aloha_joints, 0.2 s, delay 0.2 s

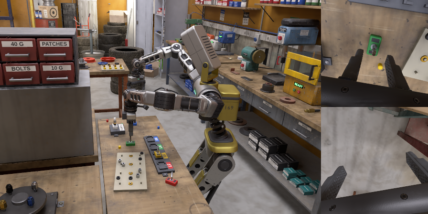R joints -41 136 26 87 -53 70 -114, 478 -355 132, 0 0 -100, 75 66 0, 110. L joints 110 35 -113 97 -75 78 -113, 460 153 83, 0 0 -100, -17 99 0, 41. Torso joints 396. Base. Camera 307 1503 757, 0 -93 -36, -100 -1 4
[1.920, 0.616, -1.970, 1.699, -1.307, 1.356, -1.977, 0.37, -0.719, 2.381, 0.454, 1.513, -0.927, 1.230, -1.997, 1.00, 0.396, 0.000, 0.000, 0.000]

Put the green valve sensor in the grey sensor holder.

[1.910, 0.616, -1.972, 1.701, -1.319, 1.344, -1.973, 0.37, -0.719, 2.381, 0.454, 1.512, -0.927, 1.230, -1.997, 1.00, 0.396, 0.000, 0.000, 0.000]
